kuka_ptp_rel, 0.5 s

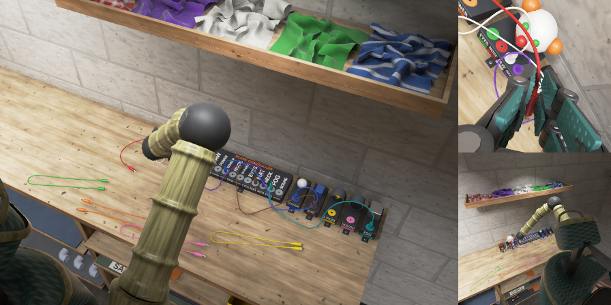R joints 128 8 32 107 58 41 82, 847 -17 1058, 70 -4 -72, 40 -81 43, 11. Torso joints 737. Camera -117 -545 2249, 63 22 -75, 33 -95 0

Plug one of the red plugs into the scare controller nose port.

PTP_REL {A1 -8.89, A2 15.76, A3 2.15, A4 5.19, A5 -34.71, A6 17.74, A7 29.97}
GRIP(0.0)
SET_torso({t1 1.3})
